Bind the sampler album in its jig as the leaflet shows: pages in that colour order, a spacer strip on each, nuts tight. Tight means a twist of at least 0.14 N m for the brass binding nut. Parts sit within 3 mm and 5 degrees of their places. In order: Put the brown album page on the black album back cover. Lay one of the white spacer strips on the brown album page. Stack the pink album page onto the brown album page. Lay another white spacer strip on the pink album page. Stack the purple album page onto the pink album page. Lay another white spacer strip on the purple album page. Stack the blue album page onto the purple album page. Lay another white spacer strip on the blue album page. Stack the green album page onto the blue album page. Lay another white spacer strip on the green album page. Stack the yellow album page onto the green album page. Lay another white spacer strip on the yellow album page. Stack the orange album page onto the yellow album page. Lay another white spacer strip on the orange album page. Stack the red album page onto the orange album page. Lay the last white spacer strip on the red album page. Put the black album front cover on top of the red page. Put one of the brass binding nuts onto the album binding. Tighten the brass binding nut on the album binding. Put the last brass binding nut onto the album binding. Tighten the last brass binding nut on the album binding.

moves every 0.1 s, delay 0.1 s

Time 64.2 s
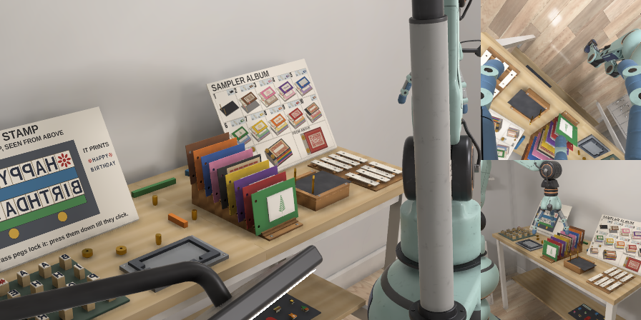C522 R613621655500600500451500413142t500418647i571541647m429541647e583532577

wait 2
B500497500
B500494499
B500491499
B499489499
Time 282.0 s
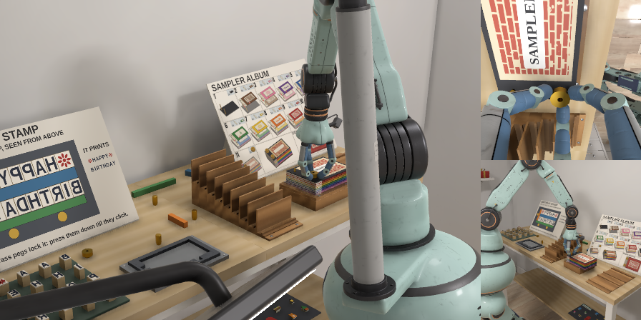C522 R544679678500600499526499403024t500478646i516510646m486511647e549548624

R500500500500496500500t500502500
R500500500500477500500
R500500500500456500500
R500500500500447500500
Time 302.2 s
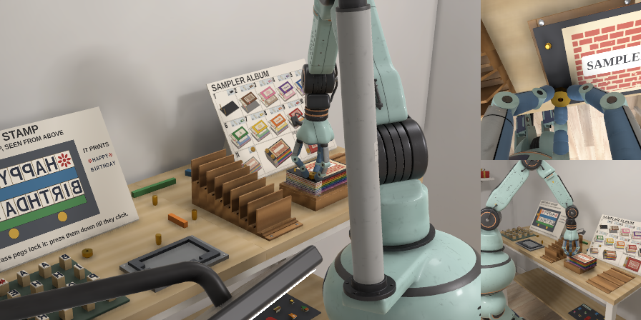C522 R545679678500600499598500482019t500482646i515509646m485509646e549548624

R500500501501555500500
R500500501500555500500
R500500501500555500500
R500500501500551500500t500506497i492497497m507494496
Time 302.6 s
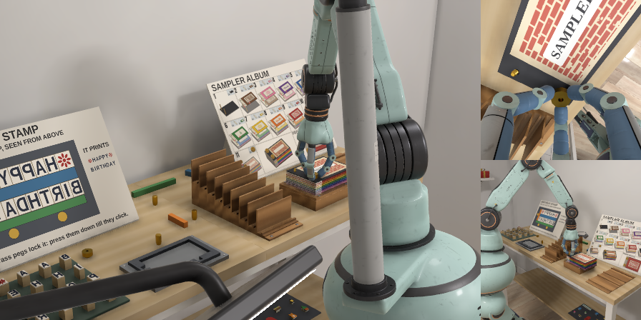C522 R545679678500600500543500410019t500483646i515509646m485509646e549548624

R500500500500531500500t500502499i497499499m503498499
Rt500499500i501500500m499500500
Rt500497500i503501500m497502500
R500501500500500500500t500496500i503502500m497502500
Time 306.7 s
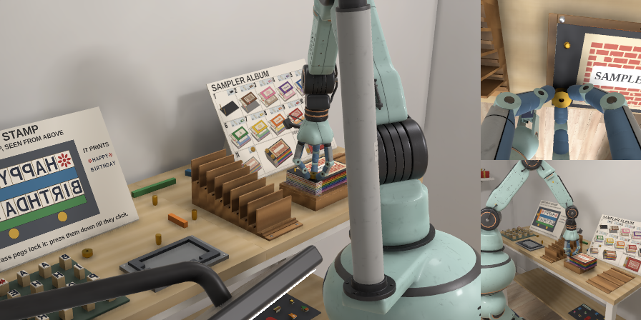C522 R545680678500600499598500520018t500483647i515509646m486508646e549548625

R500499500500533500500
R500499500500533500500t500515493i483489490m518490490
R500500500500534500500t500512494i485492492m514491492
R501500500500533500500m513489492
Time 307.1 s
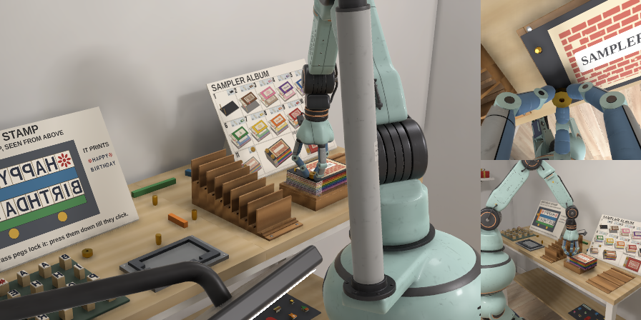C522 R545680678500600499595500469018t500484647i517506646m488511646e549548625

R500499500500527500500i483496492m512486492
R500499499500521500500i482498492
R500500499500519500500t500514493i479499490m512482490
R500500499500519499500t500515493i476499489m513480489
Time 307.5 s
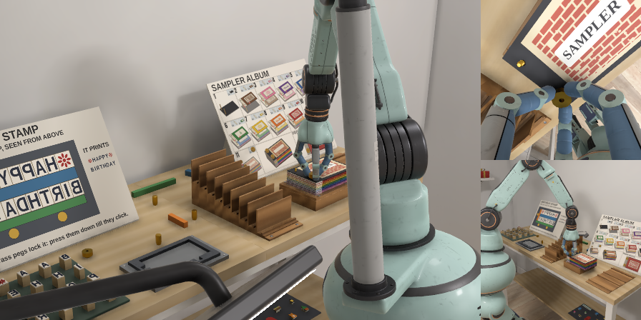C522 R545680678500600500578500438018t500484646i518503645m490514646e549548625

R499499499500519499500t500517492i473500488m513477487
R499499498500518500500i473501488m512475487
R500499498500518500500i472503487m511473487
R500499498500518500500t501517491i471504487m510472487
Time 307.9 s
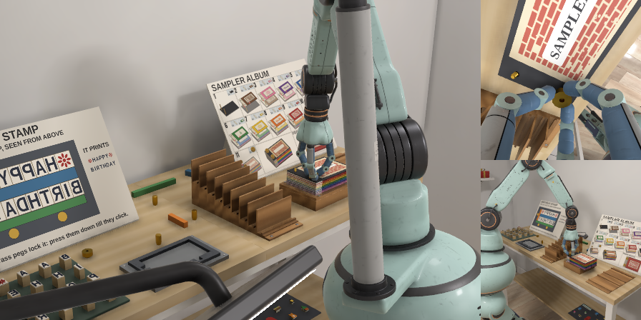C522 R545680678500600500559500419018t500483647i516505646m492515645e549548624

R499500499500511500500t501518490i474500487m508471487
R498500500500504500500t501519490i480499490m510471486
hold
Rt501518490i482500491
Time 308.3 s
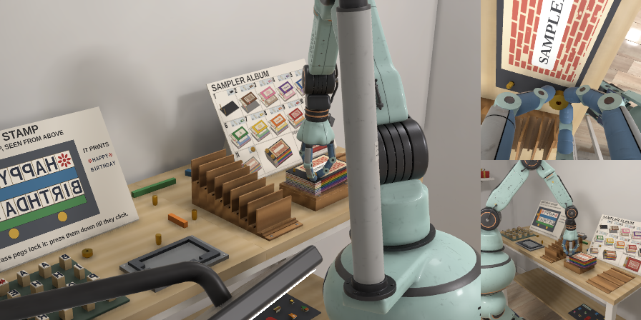C522 R545680678500600500550500413016t500483647i511506644m490515646e549548624

hold
Rt501514493i488497494m511478489
Rt500505498i495500498m504493497
Rt500499500i501501500m499500500
Rt500497500i502502500m497501500
Rt500495500i503503500m494501500
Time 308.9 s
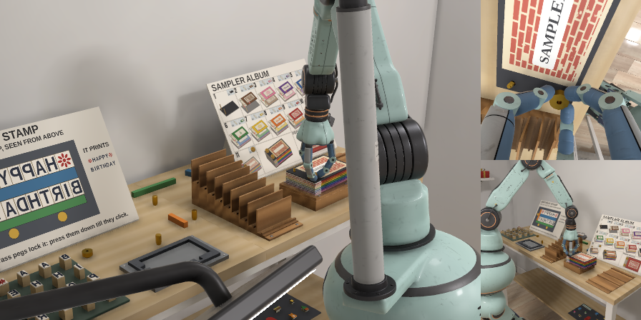C522 R545680678500600500550500413020t500482647i514507645m490517646e549548624

R499500499t500494499i504505500m492500500
Rt500496500i504506501m492497501
Rt500499500i504505501m495496501
R500500500500498500500i501501501
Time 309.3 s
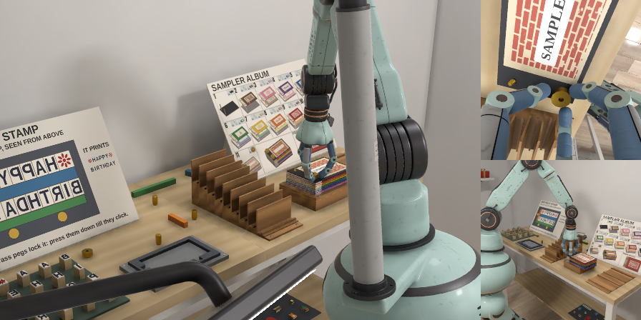C522 R544680678500600500550500413031t500476647i520512646m481515646e548548624

R500500501500490500500m499498500
R501500501500482500500
R501500501500478500500
R500500500500479500500
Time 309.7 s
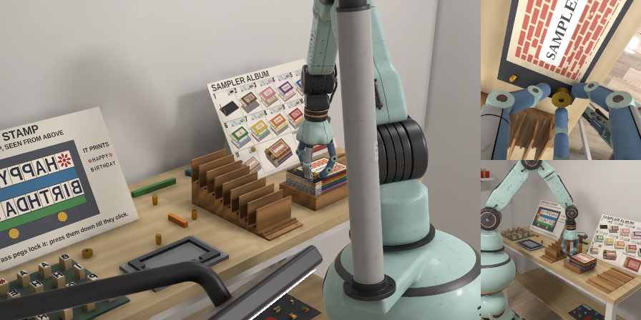C522 R545680678500600500569500427031t500477647i520512646m480512647e549548624

R500500500500488500500
R500500500500496500500
hold
hold
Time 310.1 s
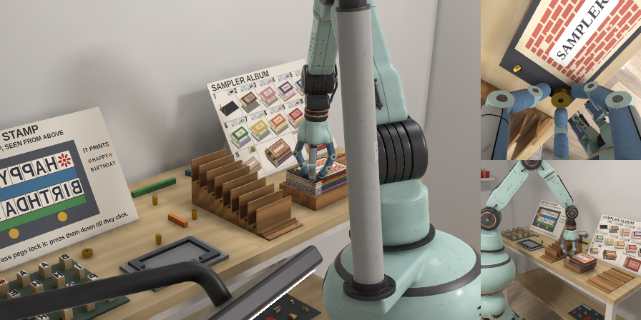C522 R545680678500600500576500435031t500477647i520512646m480512647e549548624

R500500499
Rt500505500i496497500m504497500
hold
Rt500505500i496497500m505497500
Rt500505500i496498500m505497500
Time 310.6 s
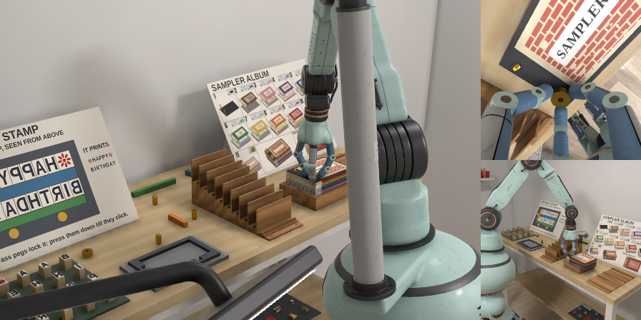C522 R544680678500600500576500435022t500481647i517509647m484509647e549548624

Rt500500499i496498500m503499500
Rt500504498i496498498m505497497
Rt500511495i488493493m513492492
Rt500517492i482489488m519489488
R500500500500501500500t500513494i485491491m515491491
R500500500500507500500m515492492
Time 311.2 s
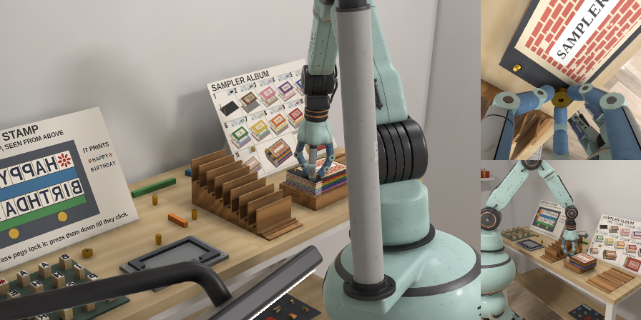C522 R544680678500600500576500435018t500483646i515509646m485508646e549548624

R500499500500513500500
R500499500500515500500i485492492
R500500500500516500500i483492491m514490492
R500500500500516500500t500514493i480492489m515488490
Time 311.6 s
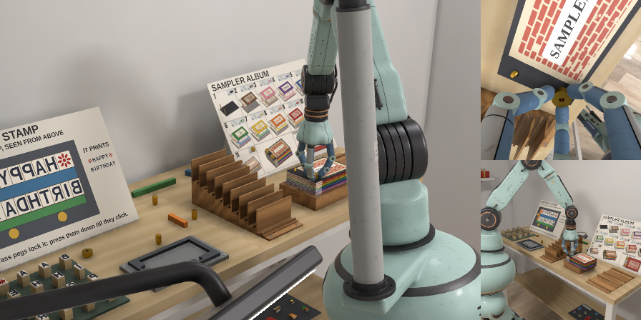C522 R544680678500600500560500420018t500483646i517507646m487510646e549548624

R500500500500516500500t500516492i477491487m516486489
R501499499500516500500t500517491i476492486m516484488
R500499499500515500500
R500499499500510500500i477495488m516483488
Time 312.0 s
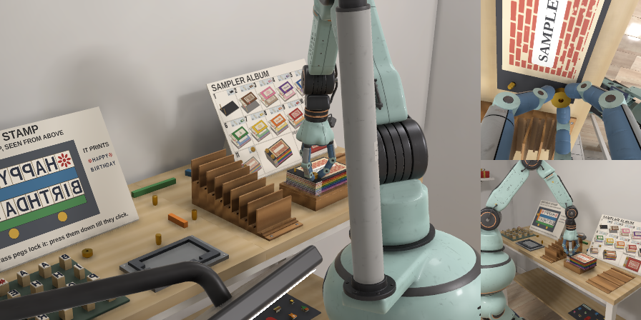C522 R545680678500600500540500408018t500483646i517504645m488511646e549548624

Ri476497488m515482488
hold
Ri475498488m515480488
Rt500513494i483495491m513488491
Rt500504499i493500498m504495498
Rt500499500i501501500m499500500
Rt500497500i502502500m497501500
R500500500t500495500i504503500m495502500
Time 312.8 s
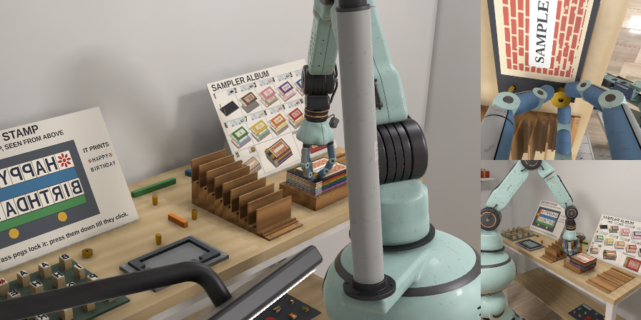C522 R545680678500600500537500407021t500481647i519504646m487513646e549548624

Rt500493499i505507500m491502500
Rt500494500i504508501
Rt500497500i502505500m495500500
R499498500i500503500
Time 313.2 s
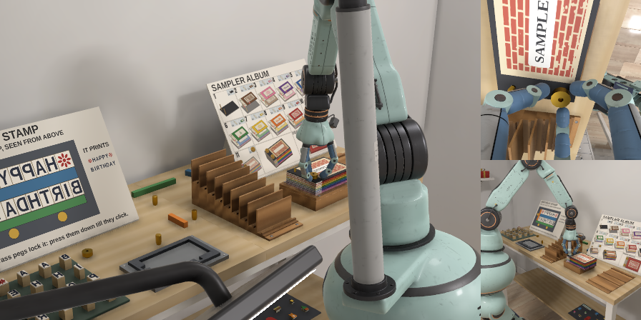C522 R545680678500600500537500407035t500474646i523511646m479514646e549548624

R499491500500499500500m499499500
R496483498500498500500
R485482492500492500500
R473485486500485500500
